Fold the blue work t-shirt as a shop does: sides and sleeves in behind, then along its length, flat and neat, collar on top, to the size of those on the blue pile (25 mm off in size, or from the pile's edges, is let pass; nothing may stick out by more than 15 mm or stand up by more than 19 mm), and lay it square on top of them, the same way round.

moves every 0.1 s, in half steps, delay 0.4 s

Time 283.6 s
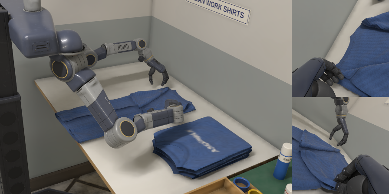C529 R540717606501588547502453588000t514547623i523554627m504544624r487547622l472549609e490677503 L529712684502600500401502511043t515483624i521425625m504424625r488423622l472421609e436668651

R497480508492496500500e525470504 L445458505499478499500
R497480508493496498500 L446460504499480501500
R497480508493498498500 L449464504500484503500
R498482510493498501500 L452468501498486504500
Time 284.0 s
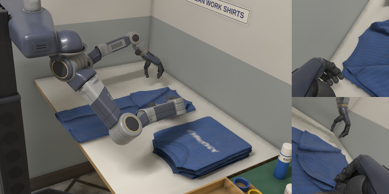C529 R540713607500591542500458591000t514547623i523554627m504544624r487547622l472549609e494672503 L521702685503600501400503496043t515483624i521424625m504424625r488423622l472421609e431675649

R497482511493496501500 L452470499498486504500
R497484511494496500500 L453472497500486503500
R497484508496498498500 L456476497500488503500
R498486507496498498500 L460482499498490504500
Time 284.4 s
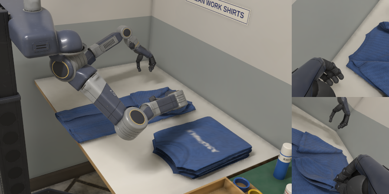C529 R540709609500593537498463593000t514548623i523554627m504544624r487547622l472549609e498666503 L510694686503600501402503482043t515483624i521424625m504424625r488423622l472421609e426681648

R497488506496498498500 L468484498499492501500
R498492504497500500500 L482492498499496501500
hold
R497500500 L497498500
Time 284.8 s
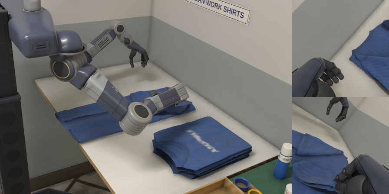C529 R540706611499595533496467594000t514548623i523554627m504544624r487547622l472549609e502662505 L501688685501600501404501472043t515483624i521424625m504424625r488423622l472421609e423683647

hold
hold
hold
hold
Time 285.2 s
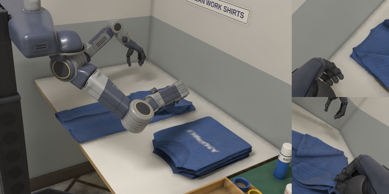C529 R540705612499595531495469595000t515548623i523554627m504544624r487547622l472549609e504660506 L497687685500600500405500469043t515483624i521424625m504424625r488423622l472421609e422684646

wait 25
R497492506497500500500
R494486514494498500500
R492484518493498498500 L497498500
R494484520492498500500e522468520
R491482522492498500500
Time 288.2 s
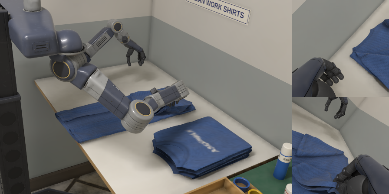C529 R540705612499595531495469595000t515548622i523554627m504543624r487547622l472549609e503661506 L497687685500600500405500469043t515483624i521424625m504424625r488423622l472421609e422684646

R492482524490498498500
R491484528490496498500
R491486531489498500500
R489488532489498500500
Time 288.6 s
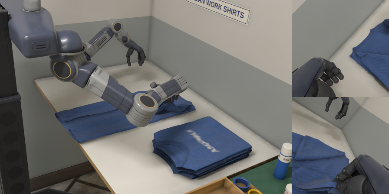C529 R539702616498597525494475597000t515548622i523554627m504543624r487547622l472549609e507655509 L497687685500600500405500469043t515483624i521424625m504424625r488423622l472421609e422684646

R489490532489496500500
R489492535487496498500
R489494538487498498500
R487494539489498497500e511472558
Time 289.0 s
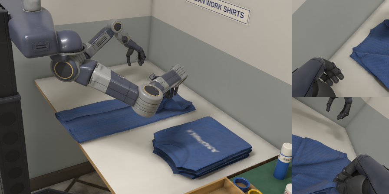C529 R537699622498599517492483598000t515549622i523554627m504543624r487547622l472549609e511649516 L497687685500600500405500469043t515483624i521424625m504424625r488423622l472421609e422684646

R486496538487496498500
R486500538487498498500
R487504539490500498500
R488510536490498498500
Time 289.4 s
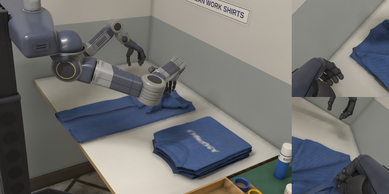C529 R535698629499600508489492599000t515549622i523554627m504543624r487547622l472549609e514644526 L497687685500600500405500469043t515483624i521424625m504424625r488423622l472421609e422684646

R488514536490498498500
R488516536490498498500
R488518534490500498500
R489518532492500497500
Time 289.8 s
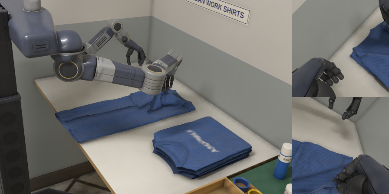C529 R533699638500600499488501599000t515549622i523554627m504543624r487547622l472549609e514640538 L497687685500600500405500469043t515483624i521424625m504424625r488423622l472421609e422684646

R491518531492500497500
R491520528493500498500
R489520527494500500500
R491520525494500500500
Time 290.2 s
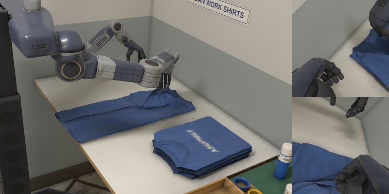C529 R530703645501600491487509599000t515549622i523555627m504543624r487547622l472549609e512639550 L497687685500600500405500469043t515483624i521424625m504424625r488423622l472421609e422684646

R492520524494500497500
R494520522494500497500
R494518520496500498500
R494516517497500500500
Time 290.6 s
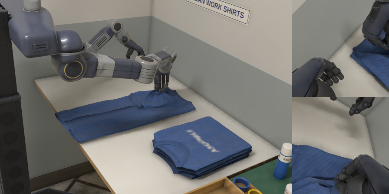C529 R529707651501599485487515598000t515550622i523555627m504543624r487547622l472549609e508640561 L497687685500600500405500469043t515483624i521424625m504424625r488423622l472421609e422684646

R495514515497500500500
R494512514499500499500
R493512510499500499500
R494506503499500499500
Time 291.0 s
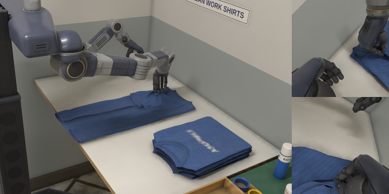C529 R528712656502598481487519597000t515550622i523555627m504543624r487547622l472549609e501642571 L497687685500600500405500469043t515483624i521424625m504424625r488423622l472421609e422684646

R496500498
hold
hold
hold
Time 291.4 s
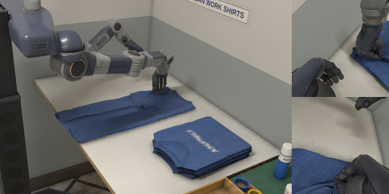C529 R527715660502598480487521597000t515551621i523555627m504543624r487547622l472549609e494643580 L497687685500600500405500469043t515483624i521424625m504424625r488423622l472421609e422684646

R496498496
Ri495472487
Lt500497500i500503500m500503500r500504500l500502500
L499502496501504499500t500495500i500505500m500505500r500506500l500504500
L496504493502508496500
L495508491500510494500t500499500i500501500m500501500l500505500
L496508493500512494500t501492499i500504500m500502500
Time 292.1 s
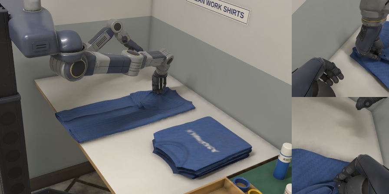C529 R527715660503598479487521597000t515551621i523555627m504543624r487547622l472549609e493643581 L497687685500600500405500469043t515483624i521424625m504424625r488423622l472421609e422684646

L496510493500514494500t500499500i500501500l500502500
L495512491500516494500t501493499i500504500
L493514487499518493500t500502500i500499500
L495516486500518492500
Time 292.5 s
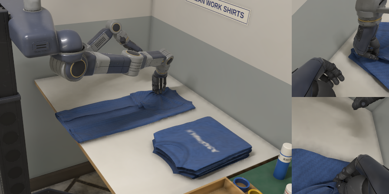C529 R527715660503598479487521597000t515551621i523555627m504543624r487547622l472549609e493643581 L497688684502600500403502474034t515478624i521429625m504429625r488429622l472425609e420685646

L495518486500518492500i500499500
L495520486500520492500t500501501
L496520484500520492500
L496522481500520492500
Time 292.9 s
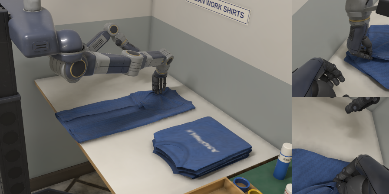C529 R527715660503598479487521597000t515551621i523555627m504543624r487547622l472549609e493643581 L496691682507600499401507486027t516473624i521431625m504430625r488429622l472428609e417687645

L495522480500520492500
L495524480500520492500
L495524480500522492500
L493526481500522492500
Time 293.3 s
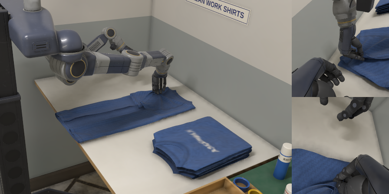C529 R527715660503598479487521597000t515551621i523555627m504543624r487547622l472549609e493643581 L496696680513599499401513501031t515476624i521430625m504430625r488429622l472428609e413690643

L493528481499520490500
L494530479496518490500
L492530474495518489500
L492532474496518490500
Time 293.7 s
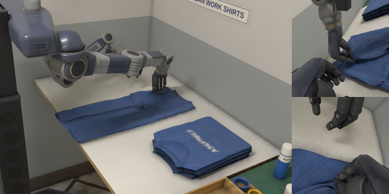C529 R527715660503598479487521597000t515551621i523555627m504543624r487547622l472549609e493643581 L495701675519598496403519516030t515476625i521430625m504430625r488429622l472428609e410692641

L494532476496518490500
L496530476496518490500
L501524477497516491500
L505520479496514493500
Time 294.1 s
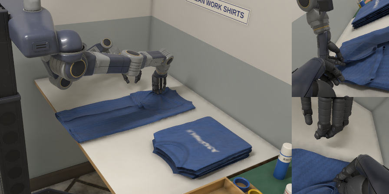C529 R527715660503598479487521597000t515551621i523555627m504543624r487547622l472549609e493643581 L494708671526596491408527530030t515476625i521430625m504430625r488429622l472428609e406694638

L511514479497512494500
L515510481499508496500
L520506481
L523504481
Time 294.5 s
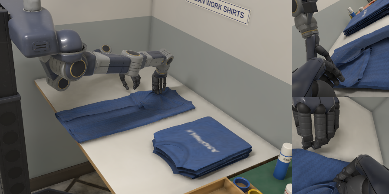C529 R527715660503598479487521597000t515551621i523555627m504543624r487547622l472549609e493643581 L494714666531594485415534541030t515476625i521430625m504430625r488429622l472428609e404696636

L515500486
hold
hold
hold
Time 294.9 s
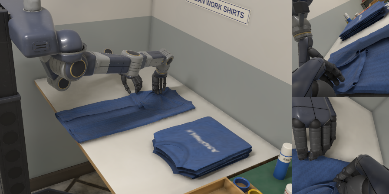C529 R527715660503598479487521597000t515551621i523555627m504543624r487547622l472549609e493643581 L497717662533593481419538545030t515476625i521430625m504430625r488429622l472428609e405695636

L500498500499500496500t500494500i500504500m500505500r500506500l500505500
L500496500497500494500
L500496497t500494500i500504500m500505500r500506500l500505500
L499496496499500499500t500495500i500505500m500505500r500506500l501506500
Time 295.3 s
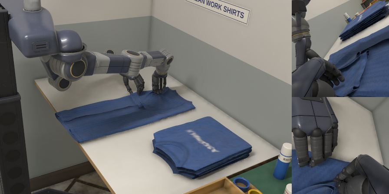C529 R527715660503598479487521597000t515551621i523555627m504543624r487547622l472549609e493643581 L499717660533593482419538545030t515476625i521430625m504430625r488429622l472428609e406695636

Lt500495500m500505500r500506500l501506500
L497498497t500495500i500505500m500505500r500506500l500506500
L496498498t500495500i500505500m500505500r500506499l500506500
L494498500t500495500i500505500m500505500r500506500l500506500
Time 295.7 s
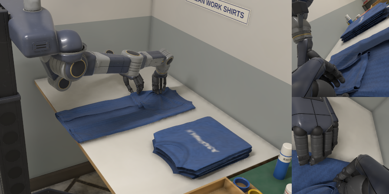C529 R527715660503598479487521597000t515551621i523555627m504543624r487547622l472549609e493643581 L500717660535591480420540545020t515470625i521435625m504436625r488436622l472433609e406695636

L494500500t500494500i500505500m500505500r500506500l500506500
Rt505527483 L494500500t499494500i500505500m500505500r500505500l500506500
L494500500t499494500i500505500m500505500r500506500l500506500
L493500501t500494500i500506500m500505500r500506500l500506500
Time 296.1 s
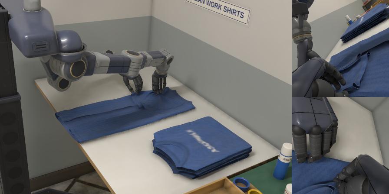C529 R527715660503598479487521597000t515552621i523555627m504543624r487547622l472549609e493643581 L499717660535591480420541544008t515464625i521441625m504442625r488443622l472441610e406695636

L494502503t500493499i500507499m500505500
L496502501i500508498m500506499
L494500500t501486496i499510497m500505498
L494500500t503471488i498517493m501509495
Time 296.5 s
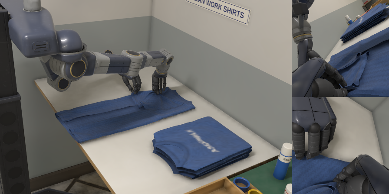C529 R527715660503598479487521597000t514552621i523555627m504543624r487547622l472549609e493643581 L498717661535591480420541544000t515460626i521445626m504447626r487450622l472448610e405695636

Lt506457479i497524489m501512493
Lt507454476i498525488m502513493
hold
L499498499
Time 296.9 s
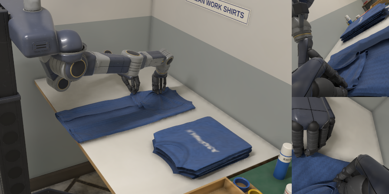C529 R527715660503598479487521597000t514552621i523555627m504543624r487547622l472549609e493643581 L497717661535591480420541545000t514460626i522448626m503450626r488453622l472451610e405696636

L497494500t507457476
L496490501501500501500
L493486504i497525488
L491486505503500503500
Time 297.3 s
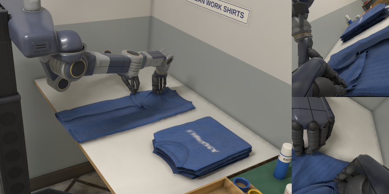C529 R527715660503598479487521597000t514552621i523555627m504543624r487547622l472549609e493643581 L497718661535591480420541544000t513456625i521449626m502452625r488454622l472451610e405696636

L491486505
L490484504503500503500t507459477
L489484505
L489484505500500503500
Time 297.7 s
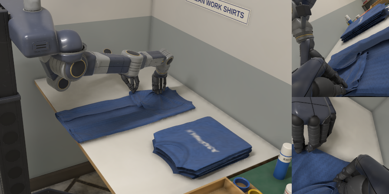C529 R527715660503598479487521597000t514552621i523555627m504543624r487547622l472549609e493643581 L496716662535592481420540545000t513455625i522449626m502452626r488454622l472451610e405696636

L488484508501500504500
L487486510
L488488508501500501500
L489490505501500501500
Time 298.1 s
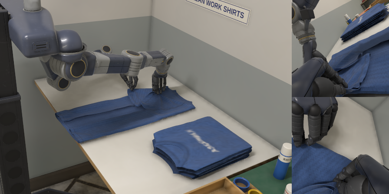C529 R527715660503598479487521597000t514552621i523555627m504543624r487547622l472549609e493643581 L494712664532593482419537545000t513455625i522449626m502452626r488454622l472451610e405695637

L490490504501500501500
L490492504501500501500
hold
hold
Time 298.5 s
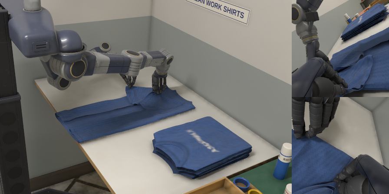C529 R527715660503598479487521597000t514552621i523555627m504543624r487547622l472549609e493643581 L492710666531594483418535546000t513455625i522449626m502452626r488454622l472451610e405695638

hold
hold
hold
L500498497
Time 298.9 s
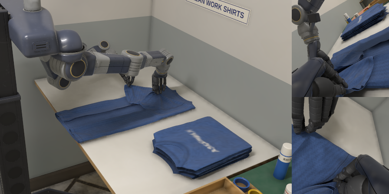C529 R527715660503598479487521597000t514552621i523555627m504543624r487547622l472549609e493643581 L490709667530594483418534546000t513455625i522449626m502452626r488454622l472451610e405695639

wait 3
R497500497504500502500
R496504498508502500500
R496508498511504500500
R499508499514504500500
R499508499516504502500e519512471
R496508498516502502500e517512468
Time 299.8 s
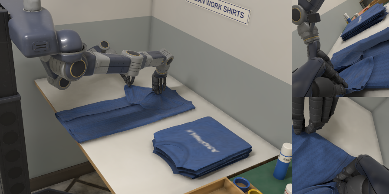C529 R527715660502598480487520597000t514552621i523555627m504543624r487547622l472549609e493643580 L490709667530594483418534546000t513455625i522449626m502452626r488454622l472451610e405695639

R494506497516502502500e517516468
R496506496516504502500
R499504496514504503500 L500498497
R499502496511502500500
